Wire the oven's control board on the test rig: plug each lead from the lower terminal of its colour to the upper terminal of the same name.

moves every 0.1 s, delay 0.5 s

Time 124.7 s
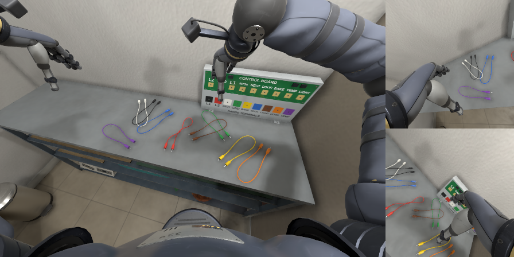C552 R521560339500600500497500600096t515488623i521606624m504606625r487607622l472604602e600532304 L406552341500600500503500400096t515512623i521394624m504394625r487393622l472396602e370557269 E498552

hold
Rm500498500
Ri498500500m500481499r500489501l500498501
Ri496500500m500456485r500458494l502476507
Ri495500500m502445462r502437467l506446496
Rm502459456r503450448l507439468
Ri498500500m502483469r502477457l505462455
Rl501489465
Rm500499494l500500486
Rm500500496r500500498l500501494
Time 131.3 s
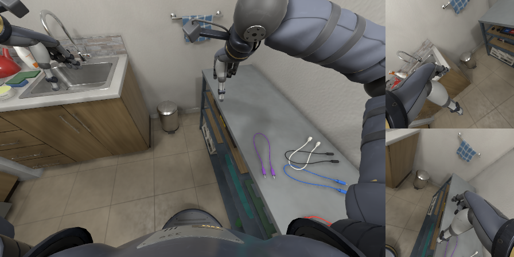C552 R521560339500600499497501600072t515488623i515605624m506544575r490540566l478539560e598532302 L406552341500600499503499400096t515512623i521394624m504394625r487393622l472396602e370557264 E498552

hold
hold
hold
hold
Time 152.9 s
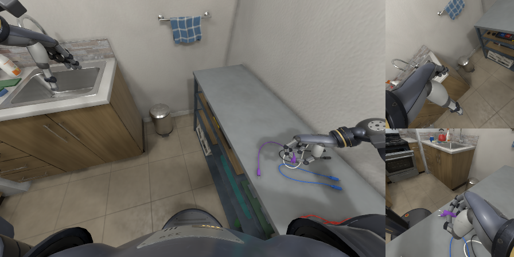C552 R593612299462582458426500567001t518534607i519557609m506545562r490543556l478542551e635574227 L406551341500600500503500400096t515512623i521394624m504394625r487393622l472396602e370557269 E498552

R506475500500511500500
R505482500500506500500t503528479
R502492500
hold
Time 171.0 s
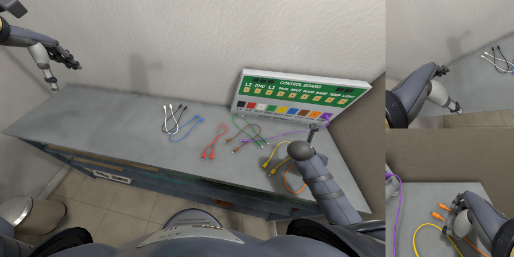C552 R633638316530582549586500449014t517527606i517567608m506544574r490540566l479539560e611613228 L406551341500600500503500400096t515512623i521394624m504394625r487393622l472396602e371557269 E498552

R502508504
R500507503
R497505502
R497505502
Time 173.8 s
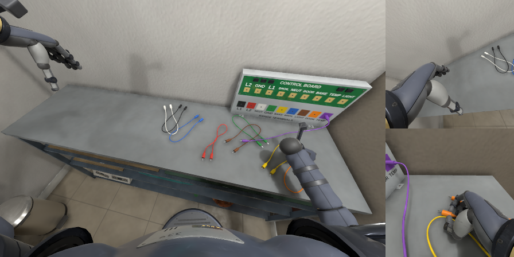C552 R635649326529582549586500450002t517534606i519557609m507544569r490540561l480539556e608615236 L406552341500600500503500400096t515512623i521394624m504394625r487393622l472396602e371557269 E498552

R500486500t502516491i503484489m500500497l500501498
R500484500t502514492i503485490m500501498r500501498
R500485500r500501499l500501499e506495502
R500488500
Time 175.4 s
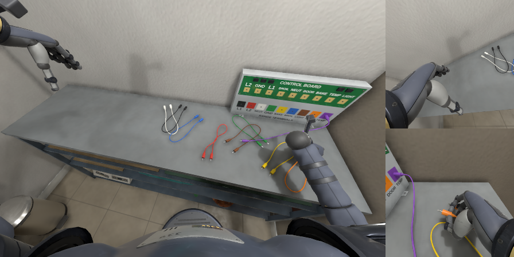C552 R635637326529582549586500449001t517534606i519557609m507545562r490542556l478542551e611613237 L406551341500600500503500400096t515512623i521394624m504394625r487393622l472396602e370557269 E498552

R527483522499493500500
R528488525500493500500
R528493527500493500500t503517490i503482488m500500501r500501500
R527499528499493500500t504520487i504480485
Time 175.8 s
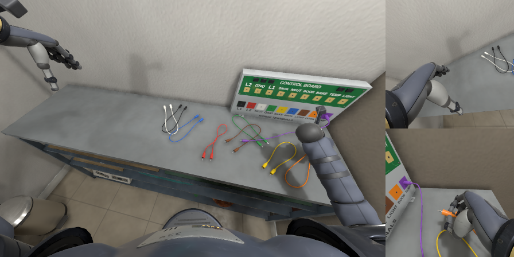C552 R640627330526582551589500454001t517534606i519557609m507545562r490542556l478542551e615609240 L406551341500600500503500400096t515512623i521394624m504394625r487393622l472396602e371557269 E498552

R526504529499493500500t504523485i505478483e504489519
R523510529500494500500t505525482i506476480e501492519
R520515528500494500500t505528480i507474478
R514518524500496500500t505529479i507473476
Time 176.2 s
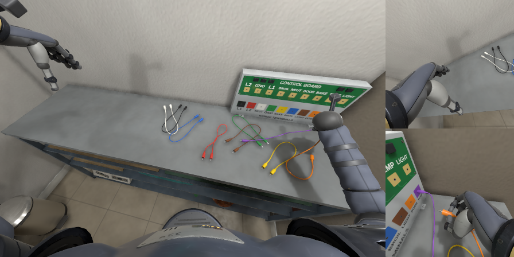C552 R652621340520583552593501463001t517534606i519557609m507545562r490542556l478542551e620603246 L406551341500600500503500400096t515512623i521394624m504394625r487393622l472396602e371557269 E498552

R509517520500498500500
R504515515
R501511510
R500506504t505526480i507473477
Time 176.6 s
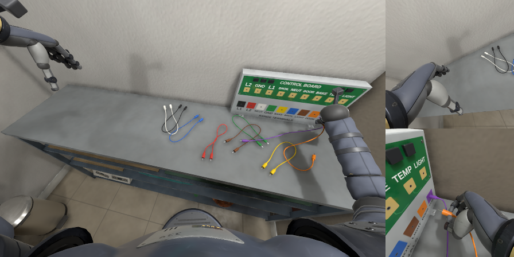C552 R661622351515584553596501471001t517534606i518557609m507545563r490543556l478542551e621599254 L406551341500600500503500400096t515512623i521394624m504394625r487393622l472396602e370557269 E498552

R500502501t504523484i506476481m500501499r500501499l500501499
Rt504519487i505479485m500501498r500501498
Rt503515491i504483489
Rt503514492i504485490r499500500
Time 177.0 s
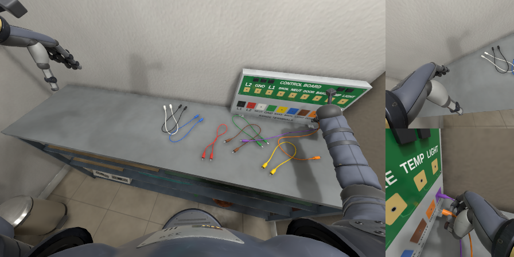C552 R666630360513584553597501475001t517535606i518557609m507545563r490543556l478542551e618599262 L406551341500600500503500400096t515512623i521394624m504394625r487393622l472396602e370557269 E498552

Rm500500501l500500501
hold
hold
R500500504
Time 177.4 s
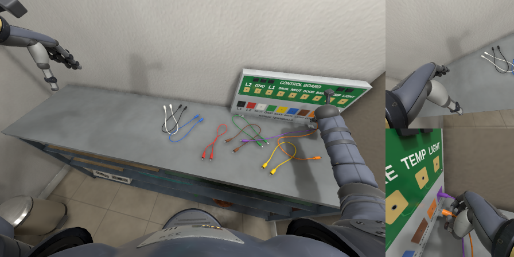C552 R666631361513584553597501475001t517535606i518557609m507546561r490544554l478542550e617600263 L406551341500600500503500400096t515512623i521394624m504394625r487393622l472396602e371557269 E498552

R501500509
R501499509
R501500506
R501500504
R501500503
hold
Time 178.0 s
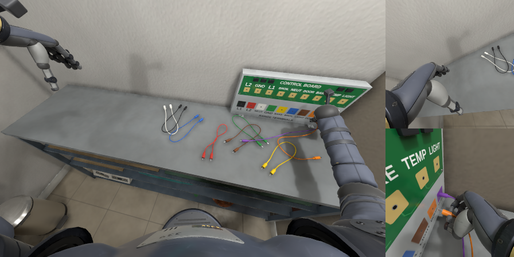C552 R666631361513584553597501475002t517534606i518557609m507546562r489544555l477543550e617600264 L406551341500600500503500400096t515512623i521394624m504394625r487393622l472396602e371557269 E498552

R500500502
hold
hold
Rt503517490i504482488m500499501r500500501
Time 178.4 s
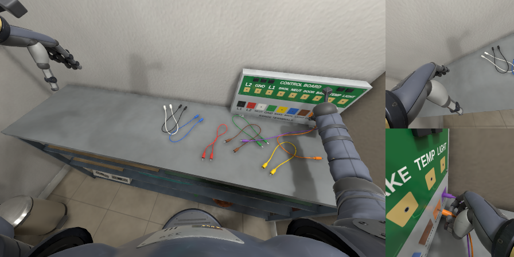C552 R667631364513584553597501475002t517534606i518557609m507546562r489544555l477543550e616599267 L406551341500600500503500400096t515512623i521394624m504394625r487393622l472396602e371557269 E498552

Rt504520487i505480485
Rt504523485i506478483
Rt504525483i506476480l501499500
Rt505527480i507474477
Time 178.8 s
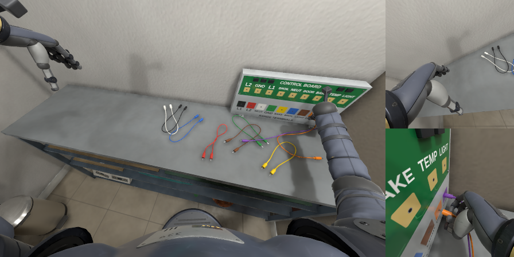C552 R667631365513584553597501475002t517534606i518557609m507546562r489544555l477543550e616599268 L406551341500600500503500400096t515512623i521394624m504394625r487393622l472396602e371557269 E498552

Rt505528479i507473476
Rt504525482i506475479m500501499r500500499
Rt504522486i506477483
R501499501500499500500t504522485i506477482
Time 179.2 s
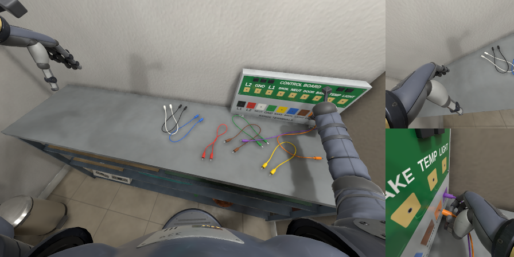C552 R667631365513584553597501475001t517534606i518557609m507545563r489543556l477543551e616599268 L406551341500600500503500400096t515512623i521394624m504394625r487393622l472396602e371557269 E498552

R501497502500498500500t504523484
R502496503t504522486i506478483
R502497505501499500500t504521486m500499501
R501498506502500499500t504520487i505479484
R501498507503501499500i505479485
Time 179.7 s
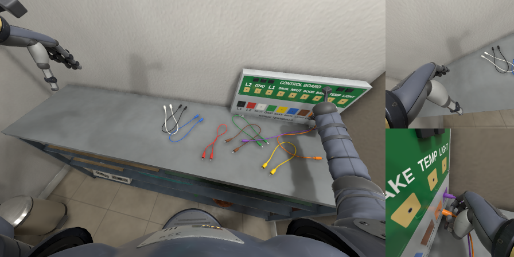C552 R667631365513584553597501475001t517535606i518557609m507546562r490543555l478542550e615599268 L406551341500600500503500400096t515512623i521394624m504394625r487393622l472396602e371557269 E498552

R501498508504502499500t504519488i505480485
R501499509504502500500
R501500509504502500500
R501500509
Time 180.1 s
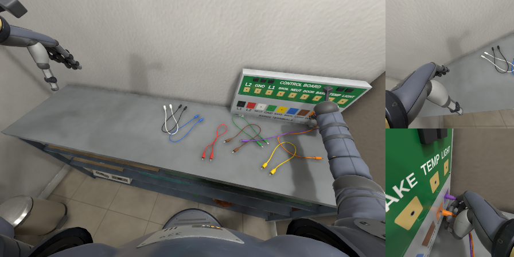C552 R667630366512584553597501477001t517535606i518557609m507545562r490543555l478542550e616598268 L406551341500600500503500400096t515512623i521394624m504394625r487393622l472396602e371557269 E498552

R501500508502501499500
R501500508t505519489i505480486
R501500508
Rt505519489
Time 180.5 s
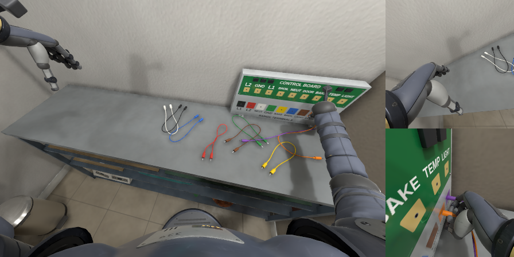C552 R668629369514581557597501475001t516535606i518557609m507545563r490543555l478542550e615599270 L406551341500600500503500400096t515512623i521394624m504394625r487393622l472396602e371557270 E498552

R501500508
hold
hold
Rt505517490i504481487
Rt505515492i504483489
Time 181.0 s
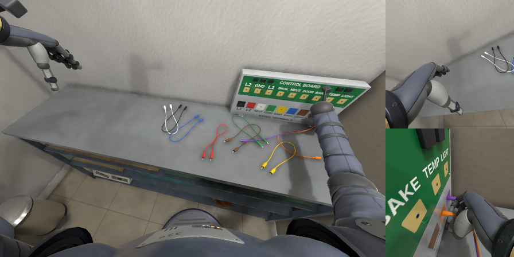C552 R668629369516580558596501473001t515535606i518557609m507545563r490543555l478542550e614599271 L406551341500600500503500400096t515512623i521394624m504394625r487393622l472396602e371557270 E498552

Rt504513493i503485490
R500500507t504512494i503486491
R500500505t504511495i503487492
R500501503t503508496i501490494
R500501502t501503499i501496498
Rt500499500i500501500
R500501502t500497500i500502500
Rt500496500i500503500
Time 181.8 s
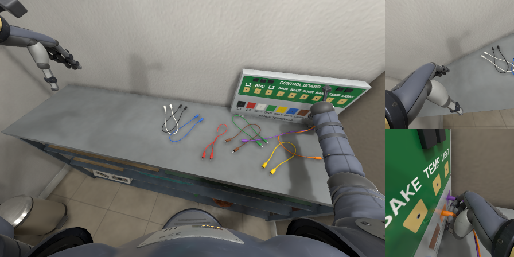C552 R668629370516580558596501473001t515535606i519557609m507545563r490543555l478542550e614599271 L406551341500600500503500400096t515512623i521394624m504394625r487393622l472396602e371557270 E498552

Rt500495501i500504500 L501500501
R500500500t501496500i499507499m500499505r500498504l501498502
R500499499t502499501i499504499m500498507l501498505 L500500500
R500498497t502498500i499504499m500498507r500498507l500499504
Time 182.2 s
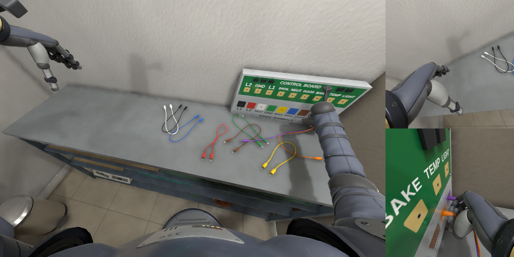C552 R668629369516579559596501473002t514535606i518558609m507545563r490543555l478542550e614599270 L406551341500600500503500400096t515512623i521394624m504394625r487393622l472396602e371557270 E498552

R496494491t502498500m500500506r500500504l500499506
R492488483500499500500t501498500m500501504r500500502e512500478
R486485474500493500500m500501503r500500502l501500504
R481486470500487500500r500500502l501500502 L499499498
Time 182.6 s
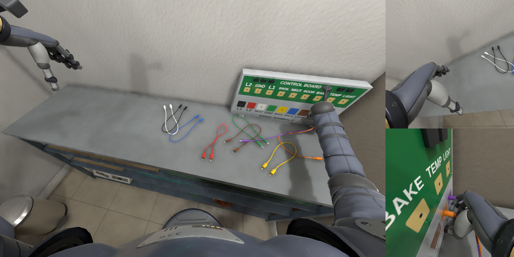C552 R668629369516579559596501473010t514529606i518563609m507544564r490543556l478541551e614599270 L406551341500600500503500400096t515512623i521394624m504394625r487393622l472396602e371557269 E498552

R478489472499483500500r500500502
R479492475499482501500r500500502
R479495478499481501500
R478496479500481500500r500499501
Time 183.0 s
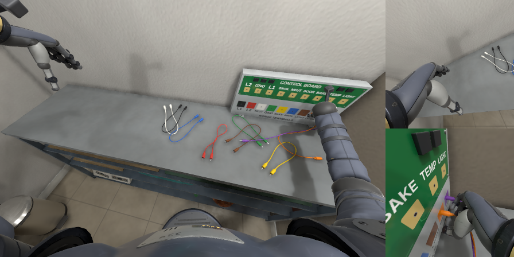C552 R667628367516579559596501473013t517527606i517567608m507543572r490541562l478539557e616600265 L406551341500600500503500400096t515512623i521394624m504394625r487393622l472396602e371557269 E498552

R476496480500481500500
R476497480500481500500
R475498482500481500500
R474499483499481500500e503489473
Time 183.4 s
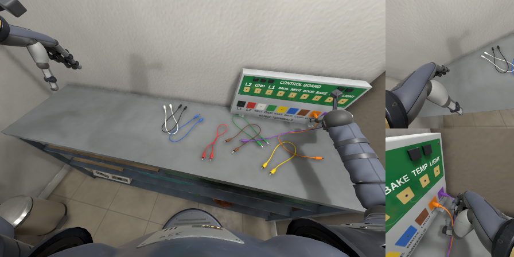C552 R657622354502580560600501495014t517527606i517567608m507544574r490541565l479539560e624598247 L406551341500600500503500400096t515512623i521394624m504394625r487393622l472396602e371557270 E498552

R474500485499481500500
R473501487500481500500
R472502488500481500500
R472502489500481500500
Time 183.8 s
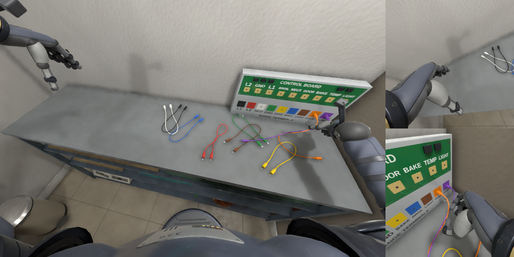C552 R646620345486580558597501523014t517527606i517567608m507544574r490540566l479539560e627594231 L406551341500600500503500400096t515512623i521394624m504394625r487393622l472396602e371557269 E498552

R472503491500481500500
R471504493500481500500e506485494
R470505496500481500500e508483499
R470505497500481500500
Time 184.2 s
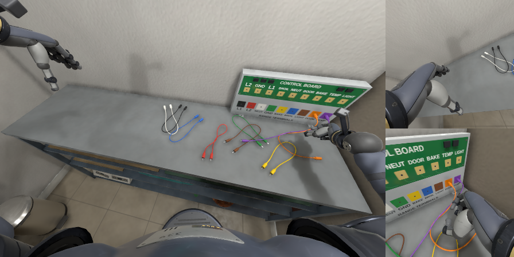C552 R634620338470580552587500549014t517527606i517567608m507544574r490540566l479539560e627591220 L406551341500600500503500400096t515512623i521394624m504394625r487393622l472396602e370557269 E498552

R471505499500481500500
R471506501500481499500
R471507504500482499500
R471508506499482500500
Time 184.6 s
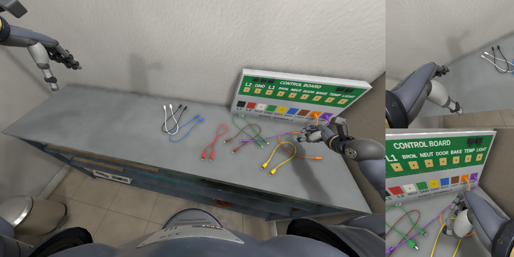C552 R621622334457581541570500572014t517527606i517567608m507544574r490540566l479539560e629586215 L406551341500600500503500400096t515512623i521394624m504394625r487393622l472396602e371557269 E498552

R472509508499481500500
R473509509500481500500
R476510509501484500500
R480509509501487500500e499505523
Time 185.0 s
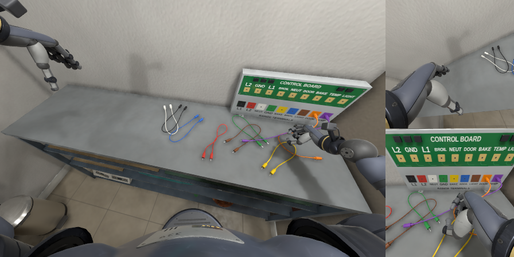C552 R608624333448581528547500588014t517527606i517567608m507544574r490540566l479539560e632579218 L406551341500600500503500400096t515512623i521394624m504394625r487393622l472396602e371557269 E498552

R479510510500489500500e493526516
R476513511500493500500e489534514
R477515510500496500500
R483513507
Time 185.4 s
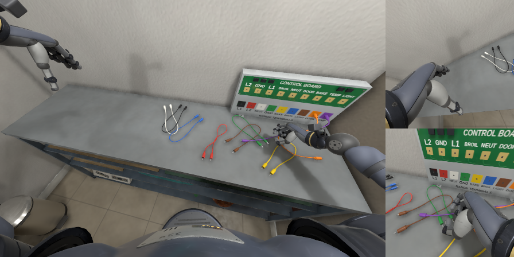C552 R596628335443581512521500598014t517527606i517567608m507544574r490540566l479539560e637571230 L406551341500600500503500400096t515512623i521394624m504394625r487393622l472396602e370557269 E498552

R490510503
hold
R499500500
hold
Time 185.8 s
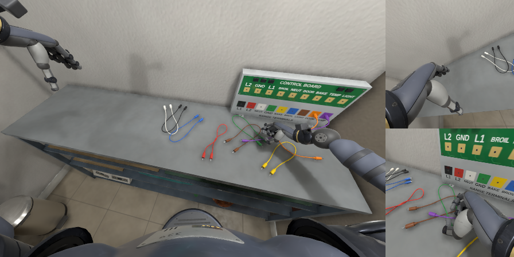C552 R588632339442581503505500600014t517527606i517567608m507544574r490540566l479539560e635578238 L406551341500600500503500400096t515512623i521394624m504394625r487393622l472396602e370557269 E498552

hold
hold
R492508500500502499500
R485515500500503499500
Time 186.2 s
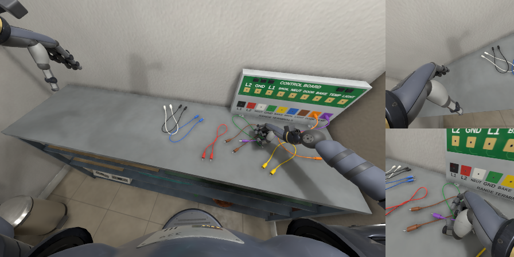C552 R581637341442581502503500600014t517527606i517567608m507544574r490540566l479539560e632585241 L406552341500600500503500400096t515512623i521394624m504394625r487393622l472396602e371557269 E498552

R481517501
R482515502500502500500
R485515501
R489513500
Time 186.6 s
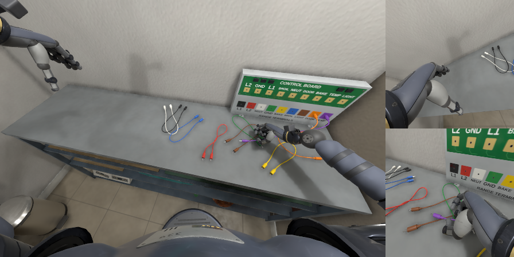C552 R581637342442582502504500600014t517527606i517567608m507544574r490540566l479539560e632585241 L406552341500600500503500400096t515512623i521394624m504394625r487393622l472396602e370557269 E498552

R493511500
R496509500
R498506500
Rr500500501
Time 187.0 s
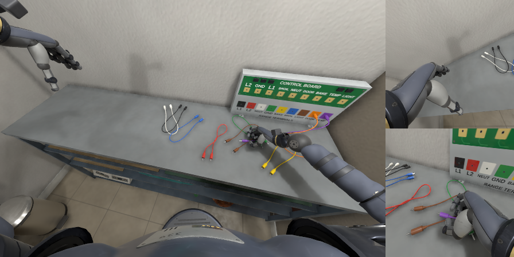C552 R573645342443582504507500600014t517527606i517567608m507544574r490540566l479539560e629591242 L406552341500600500503500400096t515512623i521394624m504394625r487393622l472396602e370557269 E498552

R499504499
R499504499
Rr500501501
Rt501504500i501495500
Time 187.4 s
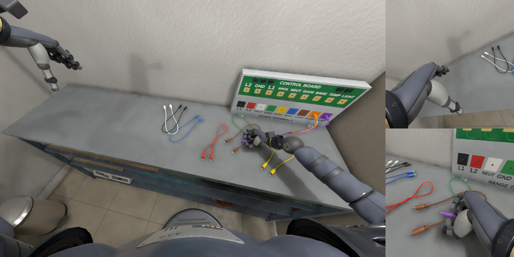C552 R571648342443582505507499600014t517527606i517567608m507544574r490540566l479539559e626595243 L406552341500600500503500400096t515512623i521394624m504394625r487393622l472396602e370557269 E498552

Rt501505500
Ri501495500
Ri500495500
Rt500501500i500495500
